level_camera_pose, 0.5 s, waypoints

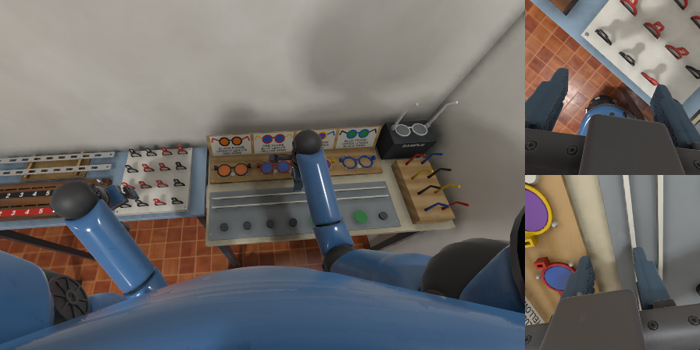R 120 748 378, 0 100 0, 7 0 -100, 45. L -420 645 248, -22 93 31, 81 0 58, 94. Base. Camera 801, 0 88 47, 100 0 0
R530687345500600500507500400045 L395661312478593531581500558094 B500500500

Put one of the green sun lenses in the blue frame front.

R544688315500600500507500400057
